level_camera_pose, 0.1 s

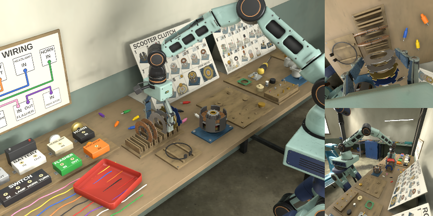R -35 891 1321, 0 100 0, -69 0 73, 108. Base. Camera 1778, -1 53 85, 100 2 0
R491723580500600500431500573108 B500500500

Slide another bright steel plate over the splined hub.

R491720580500600500431500573104
